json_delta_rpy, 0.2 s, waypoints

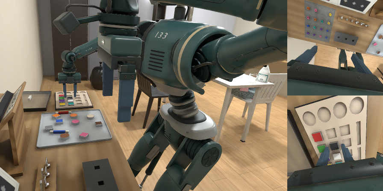R 374 -451 37, 0 1 -100, -100 -1 0, 39. L 333 316 310, 0 0 -100, 0 -100 0, 110. Base. Camera 428 661 455, -38 -86 -34, -92 37 9

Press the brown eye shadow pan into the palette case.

{"right": {"position": {"x": -8.0, "y": 26.9, "z": 14.0}, "rotation": {"roll": 0.0, "pitch": -0.1, "yaw": 0.0}}, "left": {"position": {"x": 0.0, "y": 0.1, "z": -0.4}}, "base": {"forward": -0.1, "left": 0.0, "turn_left": 0.0}}
